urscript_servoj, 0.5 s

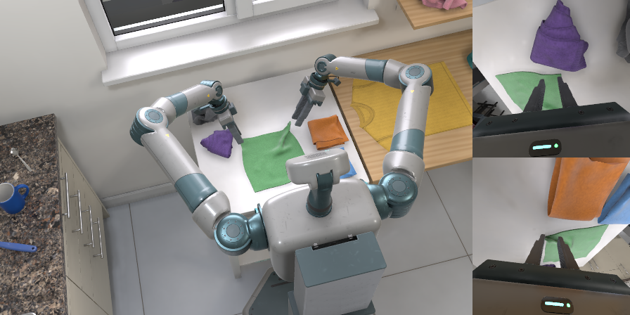R joints 92 35 -108 84 -54 63 130, 625 -113 834, -22 48 -85, -97 0 25, 33. L joints 104 28 -125 87 -51 61 133, 609 127 832, -24 -27 -93, 97 0 -25, 33. Torso joints 637. Base. Camera -530 254 2536, 52 -5 -85, -22 -97 -8
servoj([1.6003, 0.6078, -1.8851, 1.4741, -0.9496, 1.0963, 2.2757]) # right
rq_move(189) # right
servoj([1.8072, 0.4861, -2.1874, 1.5247, -0.8933, 1.0564, 2.3127]) # left
rq_move(189) # left
set_torso([0.637])
set_base([0.000, 0.000, 0.0000])

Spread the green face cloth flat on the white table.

servoj([1.7527, 0.5049, -1.9933, 1.5377, -1.0985, 1.1638, 2.4657]) # right
servoj([1.9121, 0.4218, -2.2490, 1.5916, -0.9820, 1.0607, 2.4385]) # left
set_base([0.000, 0.000, 0.0001])
